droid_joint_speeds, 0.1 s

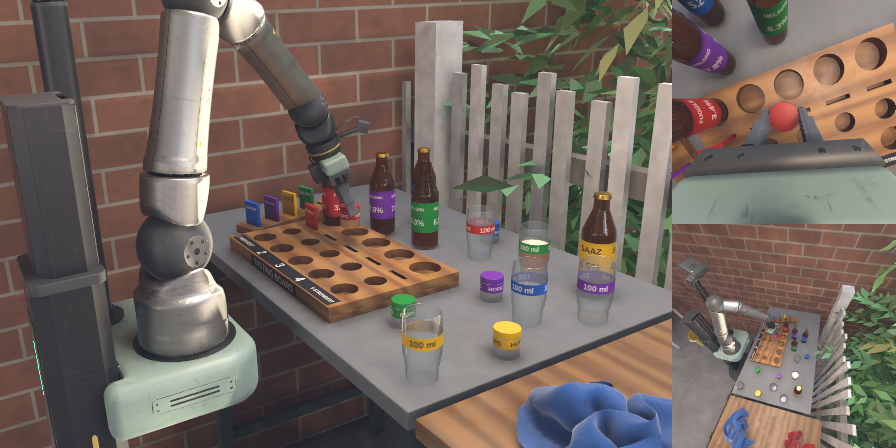R joints -21 8 8 124 -26 36 63, 451 158 111, 33 -9 -94, -26 -97 0, 39. Torso joints 412. Base. Camera -235 -1000 522, 47 83 -32, 86 -50 -3

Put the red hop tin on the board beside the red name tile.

[-0.41, 0.00, 0.19, 0.07, -0.19, 0.15, 0.73, 0.69, 0.000, 0.000, 0.000, 0.00]
